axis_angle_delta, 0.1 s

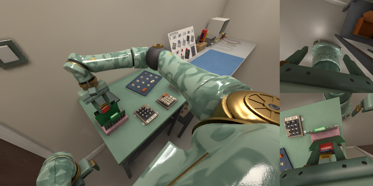R 468 -147 968, -28 -8 -96, -4 100 -7, 39. L 341 72 781, 0 0 -100, 0 -100 0, 110. Base. Head -44 44. Camera 133 -57 1357, 52 -50 -70, -69 -72 0

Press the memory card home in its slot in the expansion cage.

right position: 0.0 0.0 0.0; rotation: 0.88 -0.26 -0.39 0.1; gripper: 0.0
base: 0.0 0.0 0.0
head: 0.1 0.0
